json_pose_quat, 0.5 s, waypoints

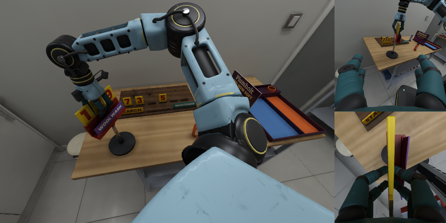R 501 -176 1081, 0 -1 -100, -97 -26 0, 3, tips 19 -10 130, 19 10 130, -19 10 131, -19 -10 131. L 454 263 1114, 19 -95 -26, -95 -24 18, 112, tips 19 66 131, 19 -66 131, -19 -66 131, -19 66 131. Base. Head -54 47. Camera 99 -63 1427, 40 -55 -73, -81 -59 0
{"right": {"position": [0.501, -0.176, 1.081], "rotation": [0.002, 0.793, -0.609, 0.002], "gripper": 0.003, "thumb": [0.019, -0.010, 0.130], "index": [0.019, 0.010, 0.130], "middle": [-0.019, 0.010, 0.131], "ring": [-0.019, -0.010, 0.131]}, "left": {"position": [0.454, 0.263, 1.114], "rotation": [0.429, 0.659, -0.441, 0.433], "gripper": 0.112, "thumb": [0.019, 0.066, 0.131], "index": [0.019, -0.066, 0.131], "middle": [-0.019, -0.066, 0.131], "ring": [-0.019, 0.066, 0.131]}, "base": [0.000, 0.000, 0.000], "head": [-0.942, 0.822]}

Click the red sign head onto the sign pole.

{"right": {"position": [0.501, -0.176, 1.064], "rotation": [0.003, 0.793, -0.609, 0.000], "gripper": 0.000, "thumb": [0.019, 0.018, 0.112], "index": [0.019, -0.029, 0.099], "middle": [-0.019, -0.030, 0.099], "ring": [-0.019, 0.030, 0.098]}, "head": [-0.940, 0.822]}
